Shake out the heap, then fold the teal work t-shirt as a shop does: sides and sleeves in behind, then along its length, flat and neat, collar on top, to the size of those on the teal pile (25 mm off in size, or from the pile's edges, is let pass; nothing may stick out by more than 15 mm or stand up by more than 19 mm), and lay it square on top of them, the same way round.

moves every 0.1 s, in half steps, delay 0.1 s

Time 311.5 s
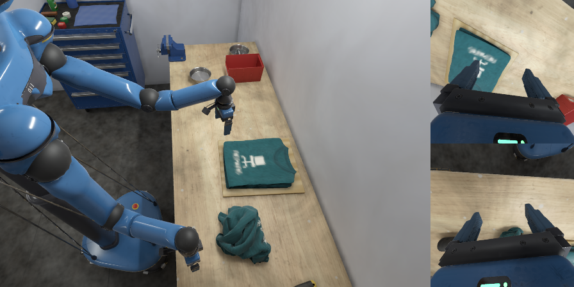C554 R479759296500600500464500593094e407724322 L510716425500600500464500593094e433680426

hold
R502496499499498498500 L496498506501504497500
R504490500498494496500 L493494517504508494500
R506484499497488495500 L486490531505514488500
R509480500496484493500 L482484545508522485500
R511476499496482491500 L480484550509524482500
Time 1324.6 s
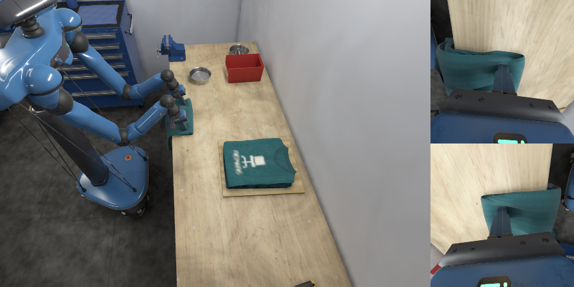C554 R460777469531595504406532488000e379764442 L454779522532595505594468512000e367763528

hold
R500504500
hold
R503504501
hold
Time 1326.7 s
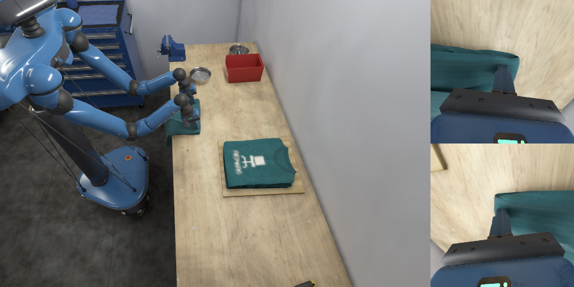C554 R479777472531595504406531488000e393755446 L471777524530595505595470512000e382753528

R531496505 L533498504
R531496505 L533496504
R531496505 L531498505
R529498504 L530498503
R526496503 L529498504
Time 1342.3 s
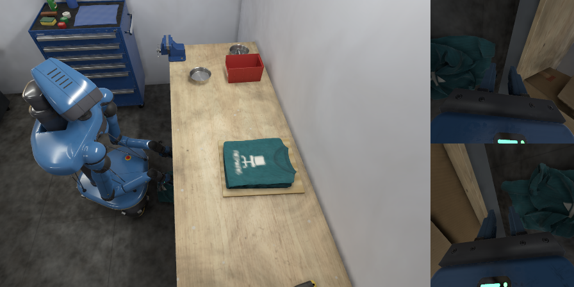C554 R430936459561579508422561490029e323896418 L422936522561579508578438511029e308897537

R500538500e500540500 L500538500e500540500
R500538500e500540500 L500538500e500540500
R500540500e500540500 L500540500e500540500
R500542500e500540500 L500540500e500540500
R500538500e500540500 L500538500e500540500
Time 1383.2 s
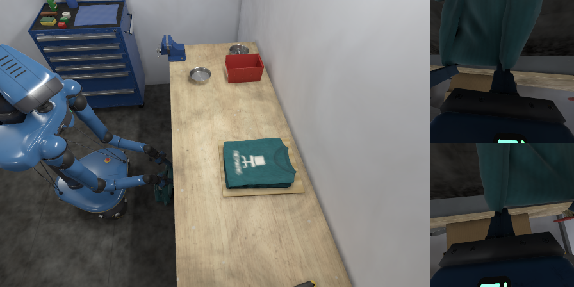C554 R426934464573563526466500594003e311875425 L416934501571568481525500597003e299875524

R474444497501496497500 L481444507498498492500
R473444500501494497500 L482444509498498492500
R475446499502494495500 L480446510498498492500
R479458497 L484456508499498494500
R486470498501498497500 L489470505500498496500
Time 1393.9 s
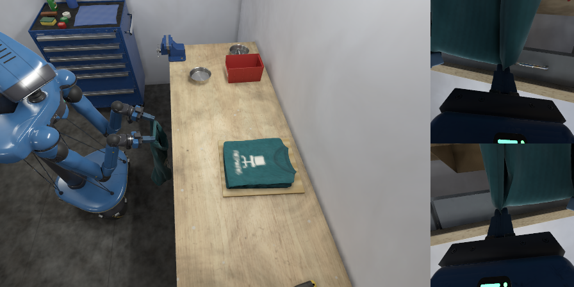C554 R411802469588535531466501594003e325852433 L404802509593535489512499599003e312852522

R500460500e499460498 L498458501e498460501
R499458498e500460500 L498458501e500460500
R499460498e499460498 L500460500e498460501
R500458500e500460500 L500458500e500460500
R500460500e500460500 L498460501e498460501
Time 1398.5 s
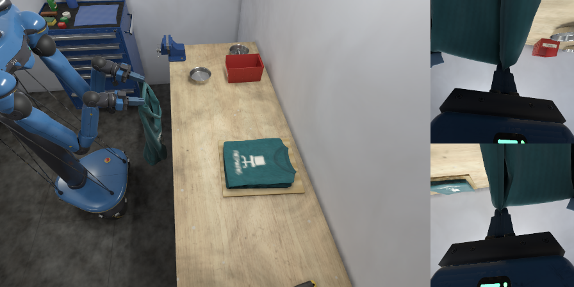C554 R411723469588535531466501594003e323772433 L404723509593534489512499599003e310772522

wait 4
B502500500
B505500500
B508500500
B512500500
B516500500
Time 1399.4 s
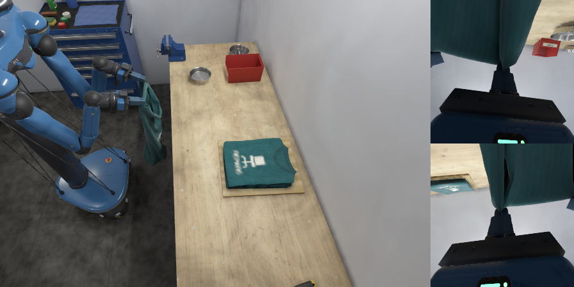C554 R413723469588535531466501594003e325772433 L407723510593534489512499599003e312772522

B519500500
B522500500
B525500501
B527500501
B530499500
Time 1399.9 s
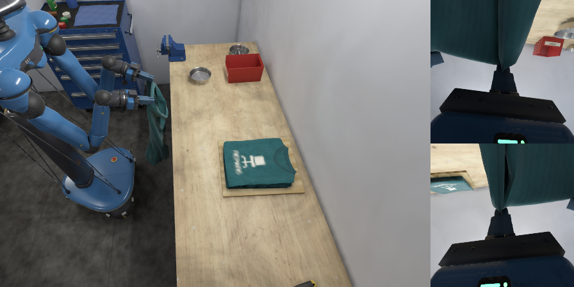C554 R425723471588535531466501594003e336772435 L418723512593534490511499599003e323772524

B533499500
B535500500
B536500500
B537500501
B539500501
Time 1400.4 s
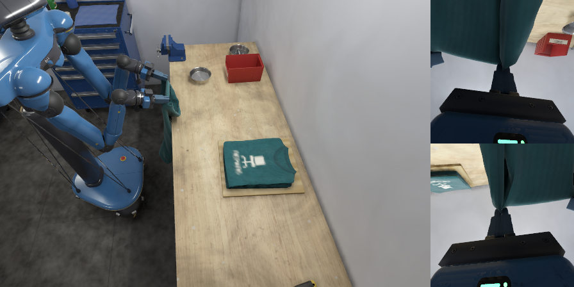C554 R444723473588535531466501594003e354772437 L437723514593534490511499599003e341772527

B540500500
B540499500
B540499501
B541500501
B540500500
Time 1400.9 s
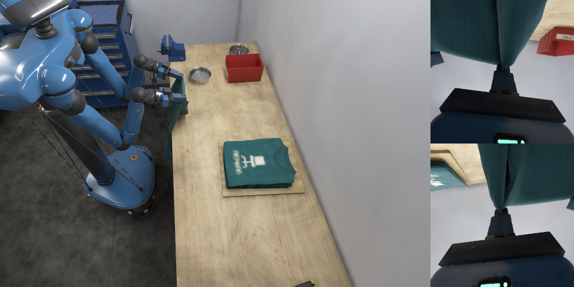C554 R466723477588535532466501594003e376772440 L459723517593535490511499599003e362772530

B539500500
B538499500
B537499500
B534500501
B532500501
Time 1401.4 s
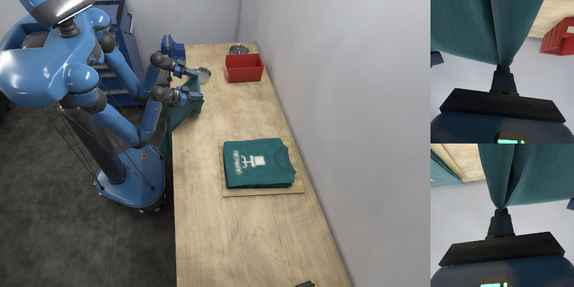C554 R487723480588535532466501594003e397772443 L480723521593535490511499599003e384772533

B531500500
B528500500
B525500500
B522499500
B519500500
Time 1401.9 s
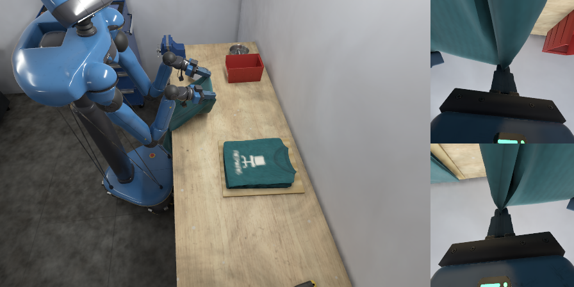C554 R502724482588535532466501594003e413772446 L496723523593535490511499599003e400772535

B515500500
B512500500
B509500500
B505500500
hold
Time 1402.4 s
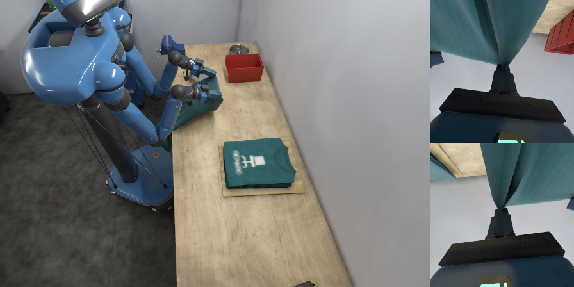C554 R509723483588535532466501594003e421772447 L502723524593535490511499599003e408772536

hold
hold
hold
hold
hold
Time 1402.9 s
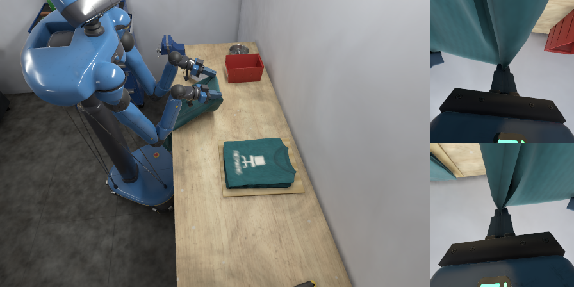C554 R509723483588535532466501594003e421772447 L502723524593534490511499599003e408772536

hold
hold
hold
hold
hold
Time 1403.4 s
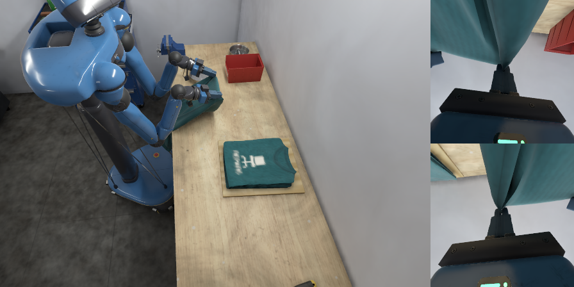C554 R509723483588535532466501594003e421772447 L502723524593534490511499599003e408772536

hold
hold
hold
R515506499499500503500 L515506499501500502500
R533512499 L534514501500500504500
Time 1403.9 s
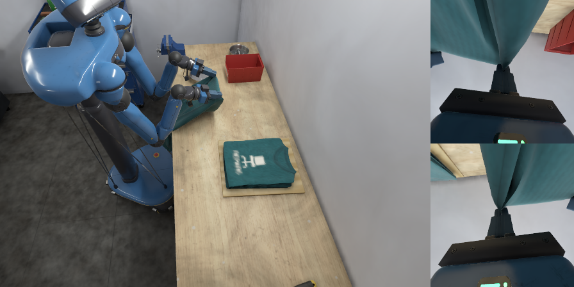C554 R509723483588535532466501594003e421772447 L503723524593535490511499599003e408772536

R555520500498498505500 L556522501499500507500
R569526500497498508500 L570526502500500509500
R573528500498500510500 L575528503502500508500
R574528502498500510500 L576528505502500508500
R572526503497498508500 L574528506500500509500
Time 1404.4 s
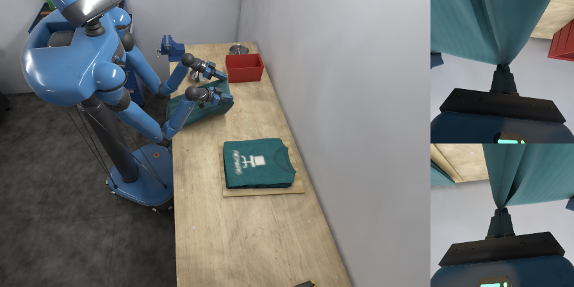C554 R526730484585542532465500594003e429769447 L520730524590542490512499599003e416769536

R572526505497498508500 L572528507500500509500
R574528506497500508500 L573528509502500508500
R572530507497500508500 L574530511502500508500
R572530507496500506500 L574530511502500508500
R571528510496500506500 L572528511502500508500
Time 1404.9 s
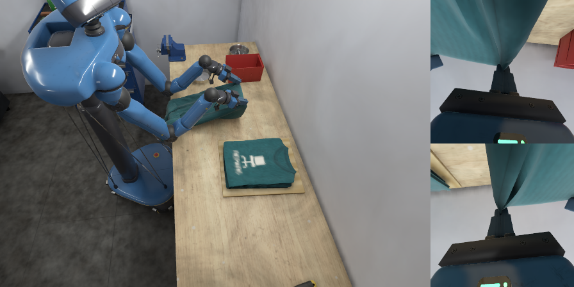C554 R547738485581549531464500593003e441763449 L540738527586549489512500599003e428762537

R571528510498500505500 L572528511501500506500
R571528510498500505500 L574528511501498506500
R573526509496500506500 L574526511501498506500
R573522509496500506500 L574522511501500506500
R573520509498500505500 L576520510500500504500
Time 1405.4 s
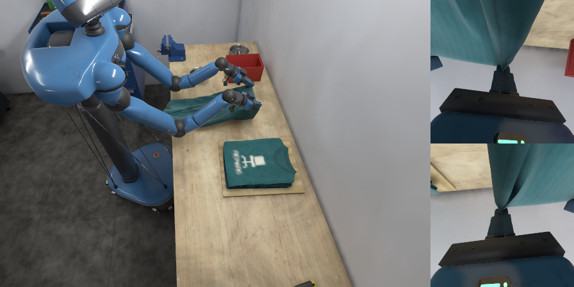C554 R569746489577556530464500593003e456752452 L563747529582556490512500599003e444750538

R576518510 L576518510502500504500
R576516510499500503500 L577516512502500504500
R573514509497500504500 L574514511
R559510507 L560510509501498502500
R540506505 L541506507
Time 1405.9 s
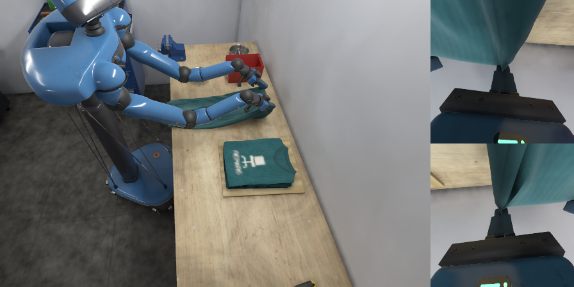C554 R588751491576559529464500593003e467739454 L582751532581558490513500599003e455736539

R521502501 L520502504
R504498500 L505498502500500500500
hold
hold
hold
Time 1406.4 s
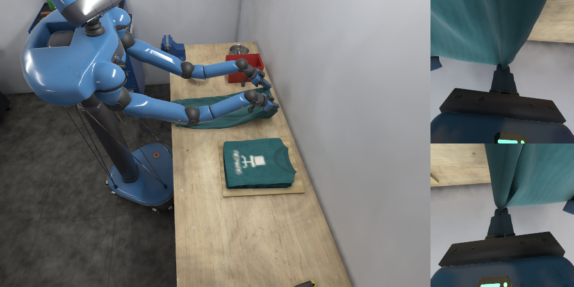C554 R591751491576558529464500593003e471733454 L586751532580559490512500599003e460729540

hold
R502498499
hold
R500498500
hold
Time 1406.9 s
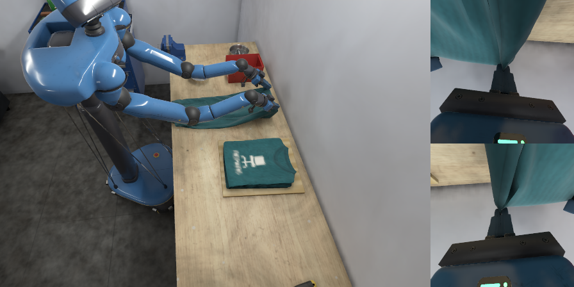C554 R592751492576558529464500593003e471733454 L586752533580559490512500599003e460729540

hold
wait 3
R491506500 L491506500499500498500
R481516498501500497500 L481516498500500496500
R471526496503500492500 L470526497500500491500
R464530495504500489500 L462530496499500489500
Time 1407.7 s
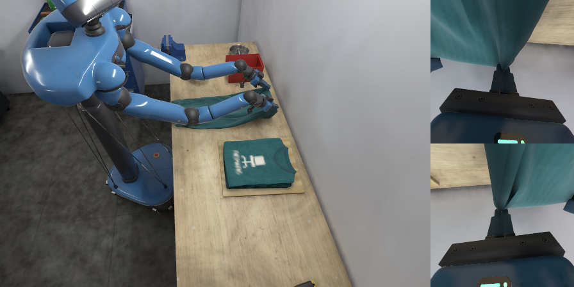C554 R590753491576558529464500593003e469736454 L584754532581558490512500599003e458733540

R459534493505500491500 L460534495499500489500
R457536494503500492500 L460534495499498489500
R460536495502500490500 L460536495497498490500
R460534495503500492500 L460534495498500492500
R455532495502500495500 L457532494
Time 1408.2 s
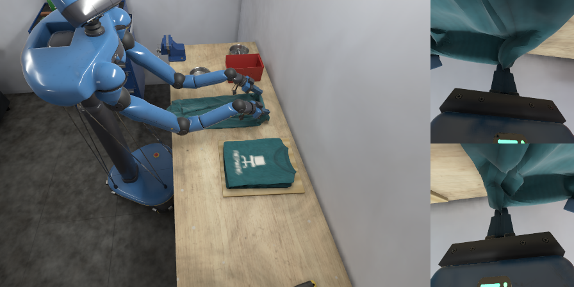C554 R578764490581549531464500593003e454754450 L572764531587549489512500599003e442752539

R455528495 L455528495501500497500
R462520496 L461520497
R471512496 L471514496
R486508498 L486508498
hold
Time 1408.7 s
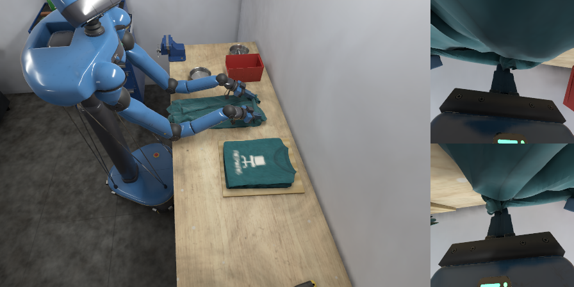C554 R569769489582548531464500593003e446760449 L563769530588547489512500599003e434759539

R500500500
hold
hold
hold
hold
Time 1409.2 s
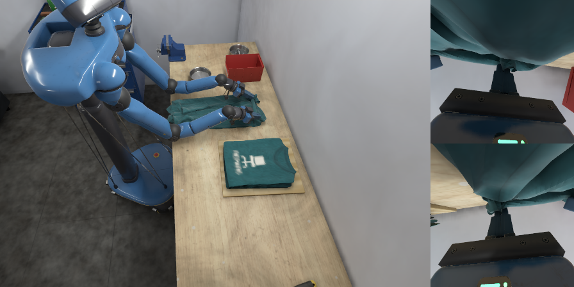C554 R568770489582548531464500593003e445761449 L563770530588547489512500599003e433759539

R499504498502500499511 L500502500500500500511
R499508498502500499518 L497506499500500500518
hold
R497500499498500501525 L498500501501500502526
hold
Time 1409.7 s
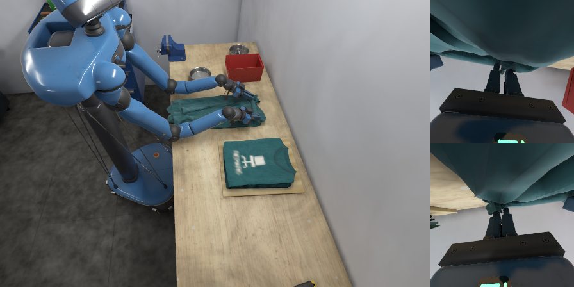C554 R568771488582547532464500593015e445761448 L562771530587547489512500599022e433759539

R498498501499500503500 L497498499499500503500
R498486501498500505500 L495488498500500504500
R498468501497500508500 L497470499500498509500
R502444499493502517500 L505442502502498519500
R509424496491504527500 L513424505504496527500
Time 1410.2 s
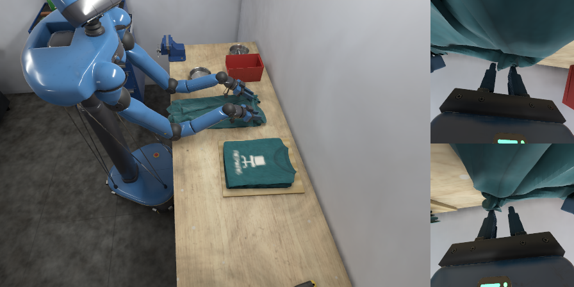C554 R567766488579553530464500593028e447760449 L562766530584553490512501599029e434758539

R524422495491506527500 L526424507502494528500
R537434498492506524500 L537436507502494526500
R542440500493506521500 L542438508502494523500
R537444498493506521500 L537442507502494521500
R519464498495504513500 L520464504502496513500
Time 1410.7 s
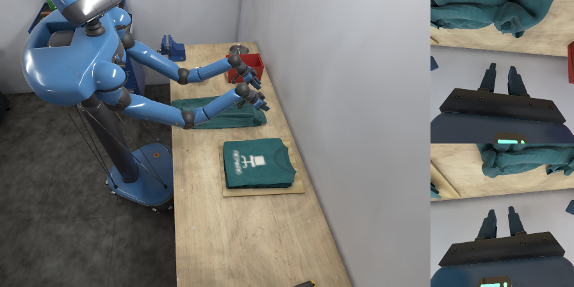C554 R576747488567571522470500595028e465741455 L571747531570571495506500600029e454738538

R504484500 L503486501500498504500
L497498499
hold
hold
hold
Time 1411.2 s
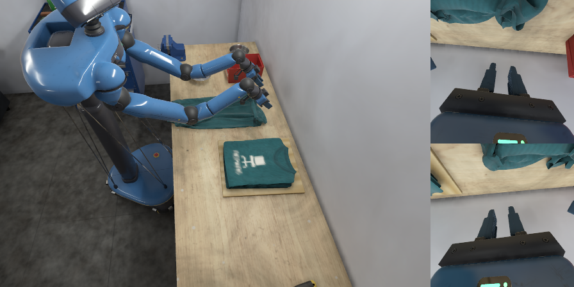C554 R577744488564574520471500596028e470734456 L572744532567574496505501600029e459730537

hold
L500500500
hold
hold
R484516499497500508500 L483516497502500508500
R467532501494500516500 L468532493502500517500
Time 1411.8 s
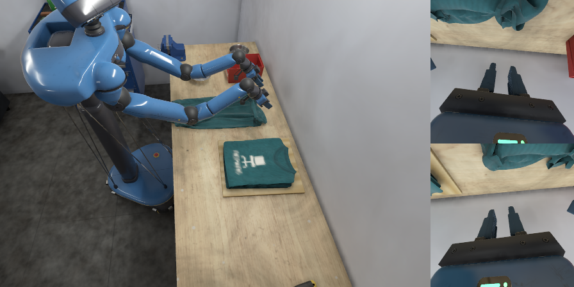C554 R577745488564575520471500596028e470734456 L572745532566575496505500600029e459730537

R462538503494500519500 L464536491501500520500
R463536502494500519500 L464534491502500519500
R462536501494500521500 L463534492502500519500
R465536501495500518500 L464532491501500520500
R479522502496500511500 L479520494
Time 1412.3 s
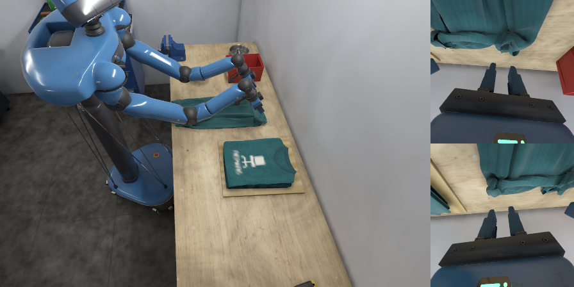C554 R567755488549586515471500596028e468736457 L562755529552586498505500600029e457733536

R491506500 L493508499500500504500
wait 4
L500498500
hold
L499498498
hold
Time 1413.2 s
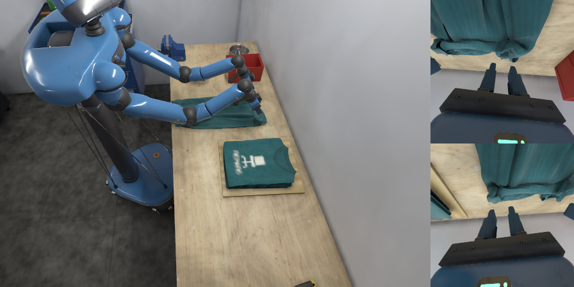C554 R565757488547587514471500596028e468737457 L560757529548587498505500600029e457733536

hold
hold
L499496503504508500500
L501494506510516497500
L504492507513522496500
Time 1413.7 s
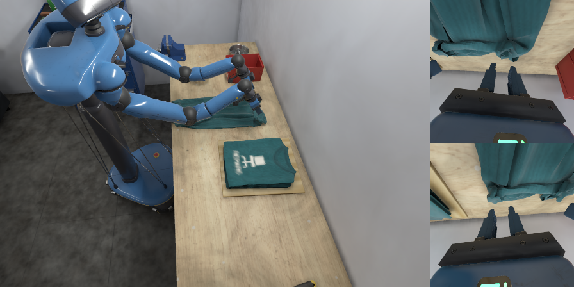C554 R565757488547587514471500596028e468737457 L560756529549587498509498600029e457733536

L504492507516526497500
L504488509517530498500
L504488509519530498500
L504490507518530496500
L505492506518530496500
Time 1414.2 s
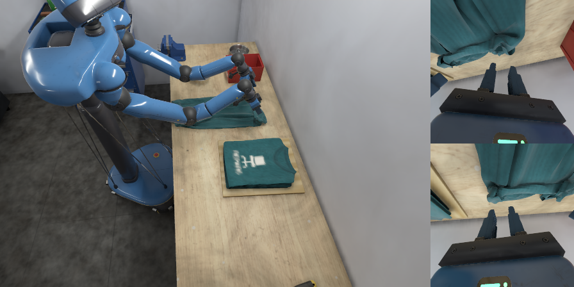C554 R565757488547587514471500596028e468737457 L562754531551586499534481592029e458732537

L505492506519530498500
L505490506519530498500
L505490506518530496500
L505492506518530496500
L506494504518530496500
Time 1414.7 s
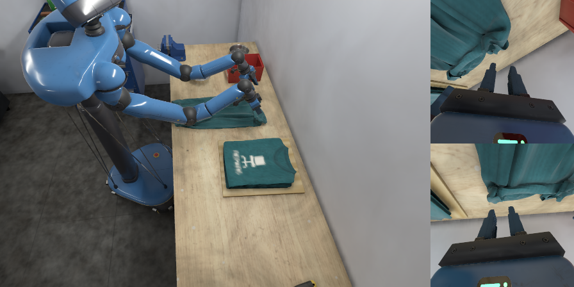C554 R565757488547587514471500596028e468737457 L563752533553585498558465574029e458732537

L506492504516530497500
L505494502519530498500
L507494501519530498500
L509496500521530497500
L507496501521528497500
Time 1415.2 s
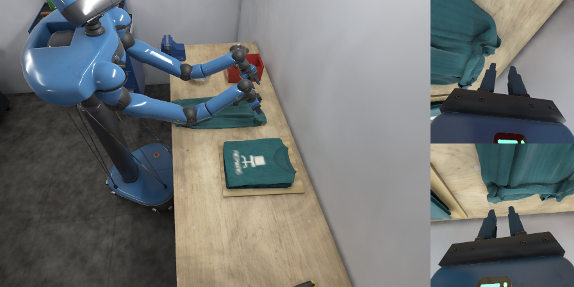C554 R565757488547587514471500596028e468737457 L565750534555584498575452547029e459731538

L507494501520528495500
L510494502520528495500
L510496502521528497500
L509494500521528497500
L509494500520528495500
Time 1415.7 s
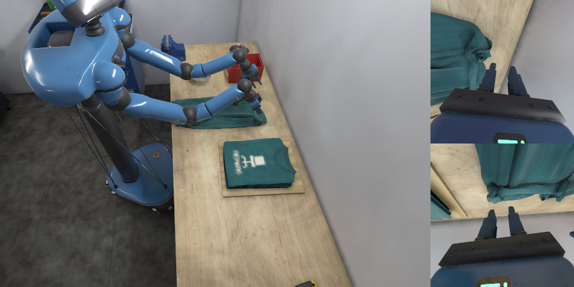C554 R565757488547587514471500596028e468737457 L568749534557582499581443515029e459730538

L510496502520528495500
L510496502521528497500
L512496501521530497500
L509498500521530497500
L507498501520528495500
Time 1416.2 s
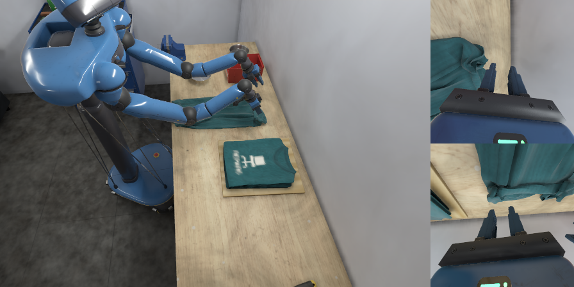C554 R565757488547587514471500596028e468737457 L571748535560580498578441480029e460728538

L509496500520528495500
L509498500522528496500
L506498499523526498500
L506498499523526498500
L508498498523528498500
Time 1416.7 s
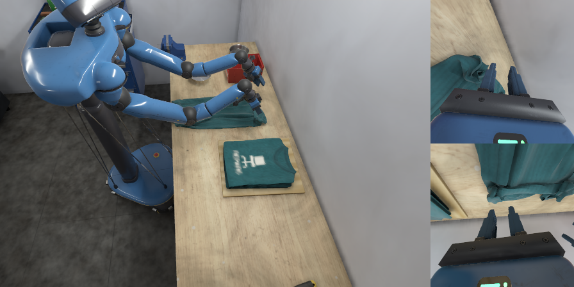C554 R565757488547587514471500596028e468737457 L573748535562578499565447446029e461727538

L507500496521528498500
L507500496521526497500
L507498496522526496500
L507498496523526498500
L507498496523528498500
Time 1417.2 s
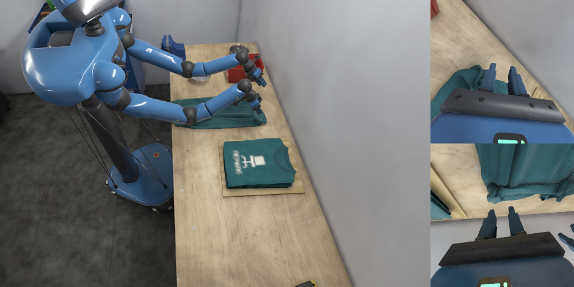C554 R565757488547587514471500596028e468737457 L575748534564577499549459423029e461726538

L506500495523528498500
L508500494521526498500
L508498494521526497500
L505498493521526497500
L504500494519522498500
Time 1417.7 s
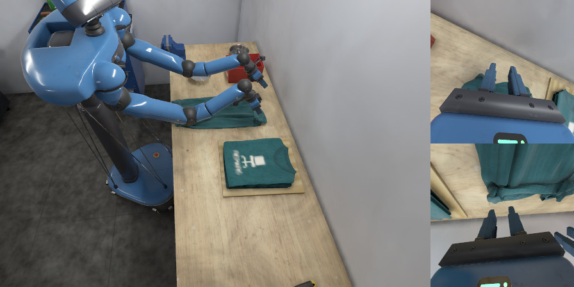C554 R565757488547587514471500596028e468737457 L578748532565576499526477406029e462724537

L505498496513516498500
L501500497506508499500
L500500500
hold
hold
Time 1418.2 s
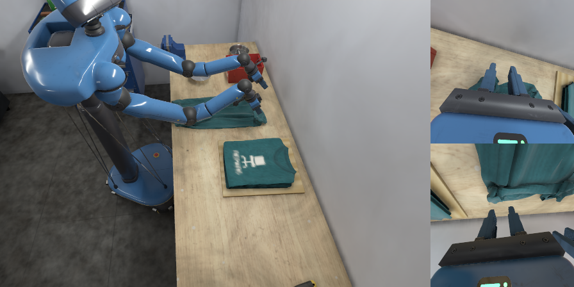C554 R565757488547587514471500596028e468737457 L578748532566575499516484403029e462723537

L498498501500500500540
L498498501500500500540
L500500500500500500540
L500500500500500500540
L499498498500500500540
L499498498500500500530
hold
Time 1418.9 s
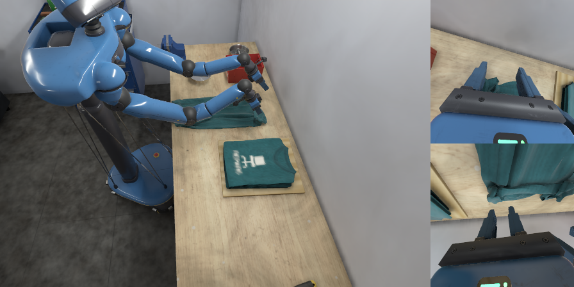C554 R565757488547587514471500596028e468737457 L578748531566576499516484403069e463723537

L498500501
hold
hold
hold
R504500500502498499500 L490504498501500502493
R508500498501494497503 L479512494502502504478
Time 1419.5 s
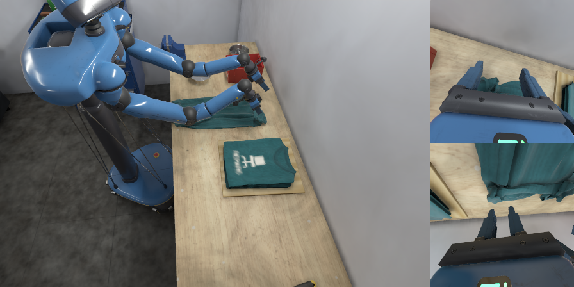C554 R565757488547587514471500596028e468737457 L578748532566576499516484403080e462724537

R513502498502490495500 L471522492502506508500
R515506499503488492504 L464530491503508510469
R515510499505486491500 L464534491503506510500
R514512502505486491500 L467538492503506510489
R515518504502488495500 L472538493504506509500
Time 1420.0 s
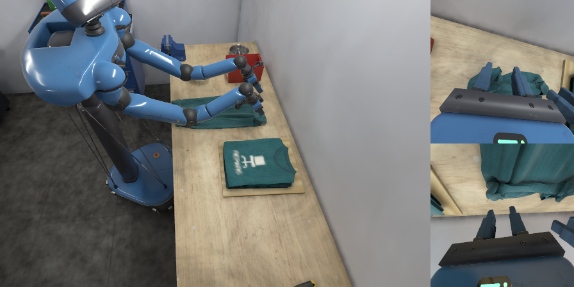C554 R569758488550584521462500592032e468737455 L570755530560580497512487402044e459731536

R513524505501492497504 L477540494504504507495
R512524505503494496500 L482534495501502506500
R508520503 L488526497
R503512501 L493512499501500502500
hold
